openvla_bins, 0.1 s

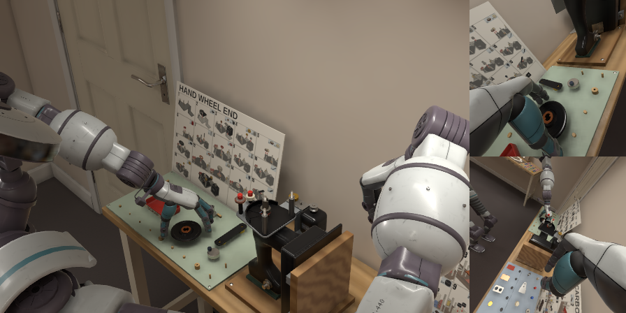R 300 136 1174, 14 89 43, -57 -29 77, 4, tips 22 40 153, 24 76 155, 8 54 93. L -143 213 1752, 6 83 55, -98 16 -14, 108, tips 21 7 153, 34 -122 155, 9 -122 155. Base. Camera 1948, -4 -83 -56

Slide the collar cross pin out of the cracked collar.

128 128 128 128 128 128 9 128 128 128 128 128 128 128 128 128 128 121 124 128 128 128 232 128 128 128 128 128 128 128 128 128 128 128 128
